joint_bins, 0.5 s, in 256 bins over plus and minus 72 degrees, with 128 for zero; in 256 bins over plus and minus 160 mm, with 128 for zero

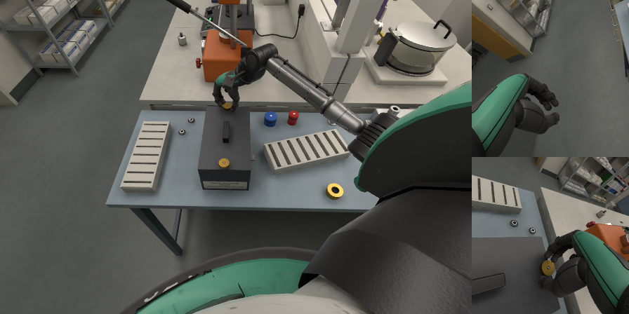R joints 30 38 -25 81 50 -61 -8, 567 -278 137, -1 1 -100, 94 35 -1, 33, tips 15 23 124, 24 71 125, 6 71 126, -10 40 66, -21 39 59. L joints -10 36 37 127 49 -92 -3, 363 429 278, 1 1 -100, -100 0 -1, 9, tips 14 -35 124, 23 -59 126, 6 -59 125, -10 -41 66, -21 -40 59. Torso joints 441. Base. Head -29 54. Camera 65 -35 630, 51 -28 -81, -48 -88 0

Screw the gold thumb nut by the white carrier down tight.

128 128 128 127 129 128 127 59 128 132 128 128 124 128 128 122 128 128 128 128 128 128 128 128 128 128 128 128 128 128 22 128 128 128 128 128 128 128 128 128 128 128 128 128 128 128 128 128 128 128 128 128
